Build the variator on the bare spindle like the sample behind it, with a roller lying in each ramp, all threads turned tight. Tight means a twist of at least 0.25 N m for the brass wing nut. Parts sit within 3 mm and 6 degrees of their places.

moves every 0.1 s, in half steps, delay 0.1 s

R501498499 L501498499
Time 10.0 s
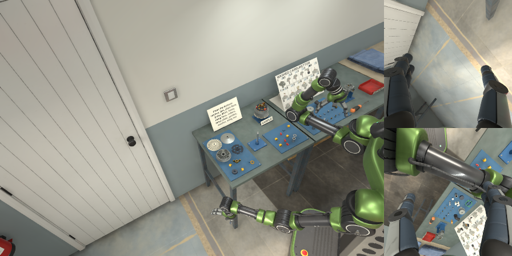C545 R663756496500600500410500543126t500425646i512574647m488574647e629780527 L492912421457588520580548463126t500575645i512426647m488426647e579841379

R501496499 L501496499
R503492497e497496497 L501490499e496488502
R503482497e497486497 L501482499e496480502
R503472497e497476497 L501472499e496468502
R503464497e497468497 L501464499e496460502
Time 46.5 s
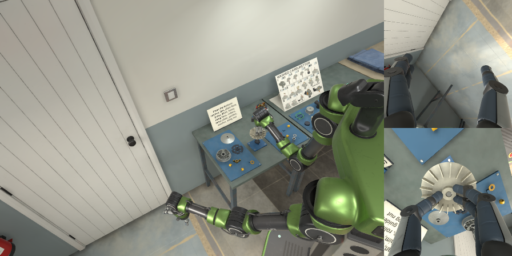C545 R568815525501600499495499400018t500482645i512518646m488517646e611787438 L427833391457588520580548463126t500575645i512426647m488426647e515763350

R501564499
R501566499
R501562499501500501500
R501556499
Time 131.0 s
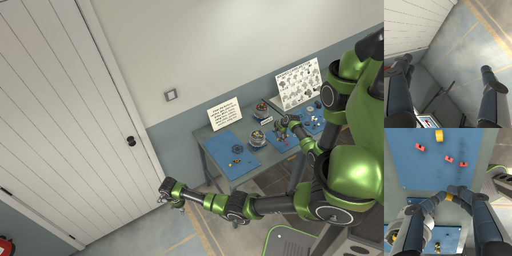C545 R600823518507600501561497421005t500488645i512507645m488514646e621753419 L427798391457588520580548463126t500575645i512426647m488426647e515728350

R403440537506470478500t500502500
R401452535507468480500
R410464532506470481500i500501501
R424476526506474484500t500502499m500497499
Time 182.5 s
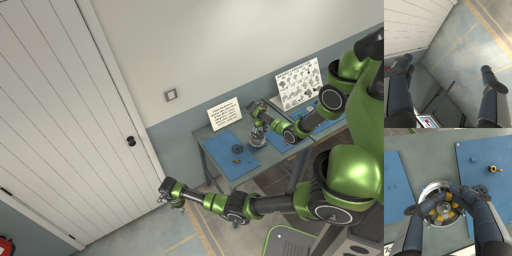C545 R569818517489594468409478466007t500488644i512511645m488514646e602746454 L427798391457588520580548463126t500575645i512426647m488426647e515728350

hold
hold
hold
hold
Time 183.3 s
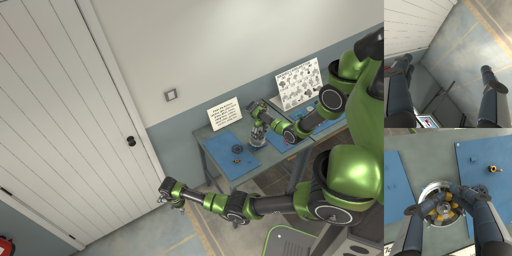C545 R569818517489594468409478466007t500488644i512511645m488514646e602746454 L427798391457588520580548463126t500575645i512426647m488426647e515728350

hold
Rm500502500
R501494499
R501482496
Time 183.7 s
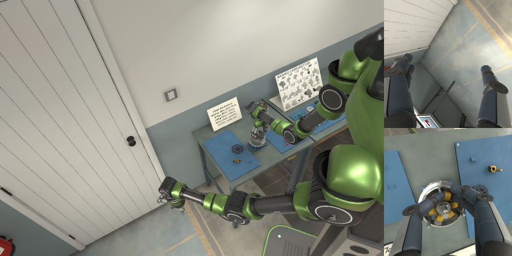C545 R569818517489594468409478466012t500485644i512513645m488516646e602746454 L427798391457588520580548463126t500575645i512426647m488426647e515728350

R501470496
R501466496
R500470497
R500482497
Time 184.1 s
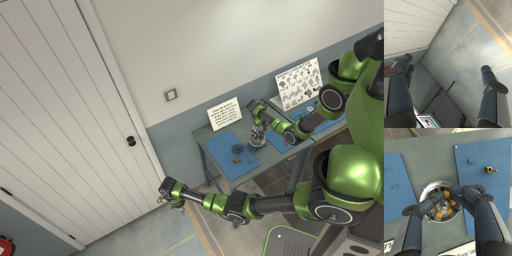C545 R569813516489594469409478466013t500485644i512513645m488516646e602746453 L427798391457588520580548463126t500575645i512426647m488426647e515728350

Rt500498500i500502500
R501496499t500498501i500502501
Rt500498501i500502501
Ri500502501
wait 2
R501488499
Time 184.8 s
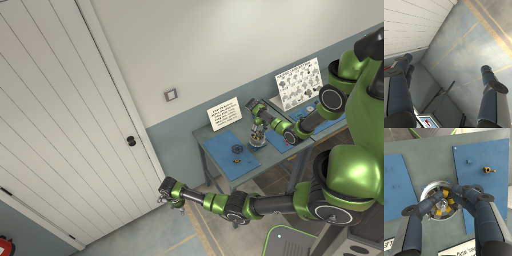C545 R569812516489594468409478466016t500483645i512516646m488516646e602746454 L427798391457588520580548463126t500575645i512426647m488426647e515728350

R501478499
R501472499
R503476497
R501484496
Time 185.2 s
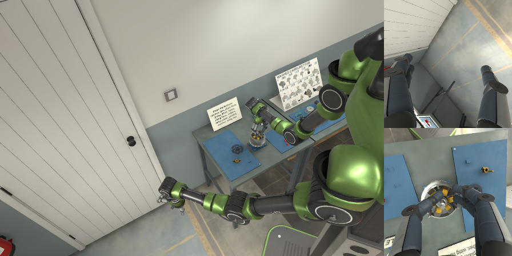C545 R569809517489594469409478466016t500483645i512516646m488516646e603746453 L427798391457588520580548463126t500575645i512426647m488426647e515728350

hold
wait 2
R501498499t500499500
Rt500491503i500509503m500509503
Rt500473505i500527505m500527505
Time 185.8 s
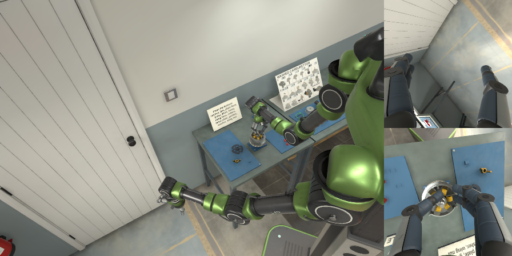C545 R569808516489594468409478466017t500482645i512516647m488516646e603746453 L427798391457588520580548463126t500575645i512426647m488426647e515728350

Rt500458503i500541503m500541503
Rt500451497i500547498m500547498
Ri500536495m500536495
Ri500522495
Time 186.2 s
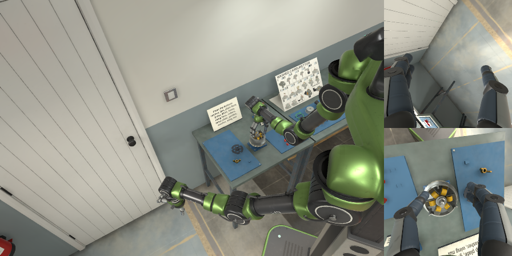C545 R569807516489594468409478466104t500438649i512559650m488559650e603746453 L427798391457588520580548463126t500575645i512426647m488426647e515728350

hold
hold
R494490497501494499500t500504500i500496500m500496500
R487484496503488500500t500512500i500488500m500488500
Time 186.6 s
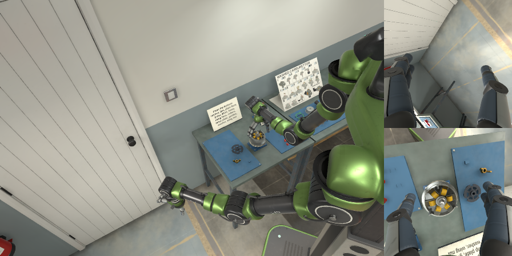C545 R569807516489594468409478466126t500426645i512574646m488573647e602746453 L427798391457588520580548463126t500575645i512426647m488426647e515728350

R467482498507472498500t500512500i500488500m500488500
R447490496511454499500t500511500i500489500m500489500
R425504494517436502500t500511500i500489500m500489500
R409518494520422505500t500512500i500489500m500489500
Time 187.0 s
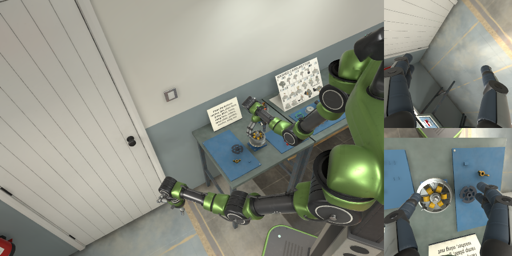C545 R562805516496596471417481447103t500439646i512560647m488559647e599746452 L427798391457588520580548463126t500575645i512426647m488426647e515728350

R403534494523416507500t500511500i500489500m500489500
R403546494523414510500t500511499i500489499m500489499
R412560494521420513500t500511494i500489495m500489494
R422572495516428515500t500512489i500488490m500488489
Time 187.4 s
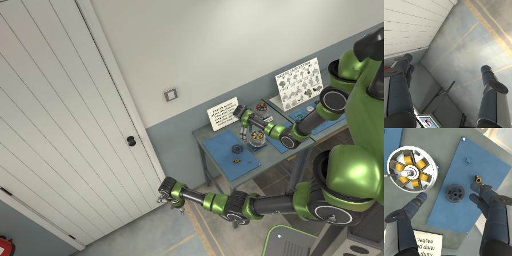C545 R545812516504599485456488411077t500453645i512547646m488546646e595747447 L427799391457588520580548463126t500575645i512426647m488426647e515728350

R439580494512442513500t500513485i500487485m500487485
R454580494509456511500t500512489i500489488m500489489
R471574496506472508500t500511493i500490492m500490493
R483562498503484505500t500500499i500501500m500501500
